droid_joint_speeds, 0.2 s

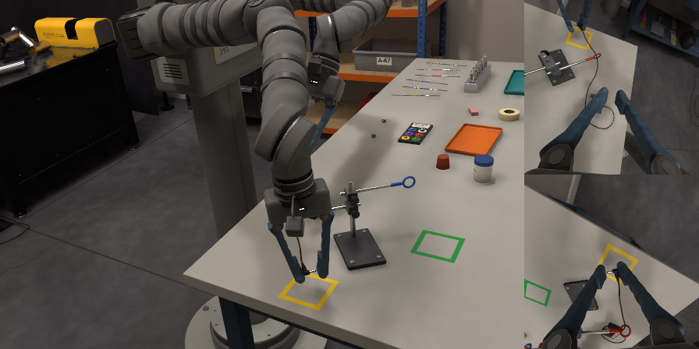R joints 99 -4 118 68 50 83 -35, 608 -481 50, 4 5 -100, -75 -66 -7, 23. L joints 88 -1 -90 82 -99 64 -17, 457 -270 151, -7 -59 -81, -98 -12 17, 16. Camera 1012 -1060 617, -56 68 -47, 80 58 -12

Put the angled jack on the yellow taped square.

[-0.19, 0.20, -0.11, -0.58, -0.21, 0.16, 0.19, 1.00, 0.00, 0.01, 0.00, 0.01, 0.00, 0.00, 0.01, 0.87]
